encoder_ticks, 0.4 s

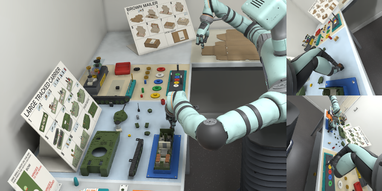R joints 14 78 36 120 149 -112 17, 387 -351 201, 0 0 -100, 54 84 0, 0, tips 18 37 68, 15 40 104, 5 36 62. L joints 88 62 -76 113 93 -51 24, 506 72 35, 0 0 -100, -46 89 0, 0, tips 13 -33 104, 14 -46 104, 6 -37 56. Torso joints 150. Base. Camera 367 1271 919, 17 -84 -52, -98 -15 -9
2211,2940,2461,3410,3740,768,2238,0,18,37,68,15,40,104,5,36,62,3047,2756,1182,3335,3107,1463,2324,0,13,-33,104,14,-46,104,6,-37,56,150,0,0,2048

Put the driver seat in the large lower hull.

2211,2940,2461,3410,3740,768,2238,0,18,37,67,14,40,105,5,37,62,3052,2758,1183,3337,3113,1459,2325,0,13,-38,102,15,-41,103,6,-38,52,150,0,0,2048
